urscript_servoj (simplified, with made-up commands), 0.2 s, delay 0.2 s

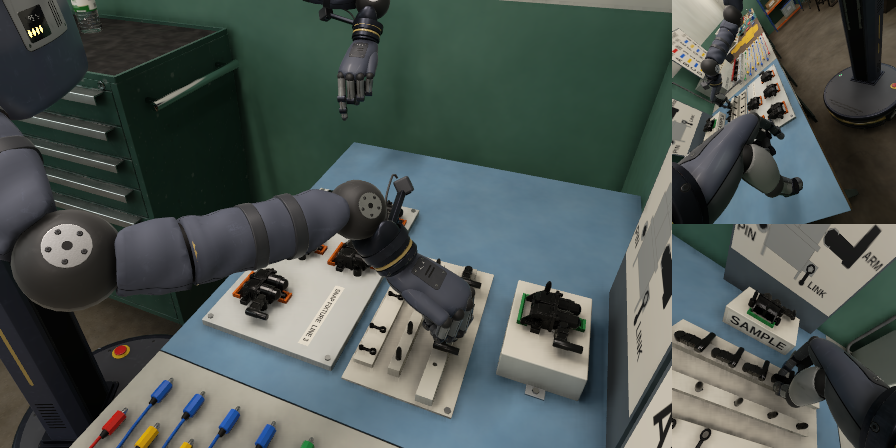R joints 44 30 -54 70 13 -62 73, 678 -271 27, 12 3 -99, 86 -50 9, 1, tips 15 36 124, 16 59 125, 7 44 65, -10 41 57, -21 40 52. L joints 75 42 -89 53 123 -84 -106, 570 296 121, 0 0 -100, 35 94 0, 45, tips 15 -6 124, 15 -88 126, 6 -44 74, -10 -40 66, -22 -39 60. Torso joints 769. Base. Camera 533 -740 552, 0 81 -59, 100 -1 -2
right: servoj([0.7722, 0.5288, -0.9511, 1.2287, 0.2350, -1.0783, 1.2710])
right: rq_move(253)
right: set_thumb([0.015, 0.036, 0.124])
right: set_index([0.016, 0.059, 0.125])
right: set_middle([0.007, 0.044, 0.065])
right: set_ring([-0.010, 0.041, 0.057])
right: set_little([-0.021, 0.040, 0.052])
left: servoj([1.3080, 0.7273, -1.5449, 0.9224, 2.1447, -1.4729, -1.8432])
left: rq_move(136)
left: set_thumb([0.015, -0.006, 0.124])
left: set_index([0.015, -0.088, 0.126])
left: set_middle([0.006, -0.044, 0.074])
left: set_ring([-0.010, -0.040, 0.066])
left: set_little([-0.022, -0.039, 0.060])
set_torso([0.769])
set_base([0.000, 0.000, 0.0000])

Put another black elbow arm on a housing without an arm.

right: servoj([0.7517, 0.5903, -0.9556, 1.5111, 0.2417, -1.2789, 1.3376])
right: rq_move(255)
right: set_thumb([0.016, 0.045, 0.121])
right: set_index([0.018, 0.049, 0.122])
right: set_middle([0.007, 0.045, 0.063])
right: set_ring([-0.011, 0.042, 0.056])
left: servoj([1.3089, 0.7276, -1.5448, 0.9225, 2.1449, -1.4738, -1.8429])
left: rq_move(135)
left: set_thumb([0.015, -0.005, 0.124])
left: set_middle([0.006, -0.043, 0.073])
set_base([0.000, 0.000, 0.0002])
